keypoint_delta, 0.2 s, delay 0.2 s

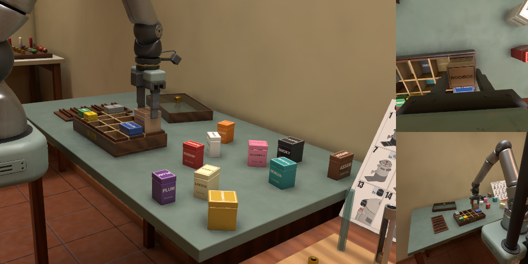R -129 309 1132, 0 100 0, 61 0 -79, 59. Base. Camera 411, 1 31 95, 100 -4 0

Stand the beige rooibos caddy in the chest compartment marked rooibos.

R500531500506500492494500508 B500500500
